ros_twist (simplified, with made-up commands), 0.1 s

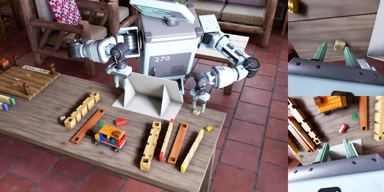R 383 -339 308, 1 -2 -100, -62 -78 1, 42. L 341 123 49, 0 -1 -100, -79 -61 0, 51. Base. Camera 1785 -447 1244, -80 13 -58, 18 98 -2

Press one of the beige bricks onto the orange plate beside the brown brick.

right_twist: {linear: {x: 0.000, y: 0.000, z: 0.000}, angular: {x: 0.00, y: 0.00, z: 0.00}}
right_gripper: {position: 0.042}
left_twist: {linear: {x: -0.037, y: -0.007, z: -0.055}, angular: {x: 0.00, y: 0.00, z: 0.07}}
left_gripper: {position: 0.051}
cmd_vel: {linear: {x: 0.000, y: 0.000}, angular: {z: 0.00}}
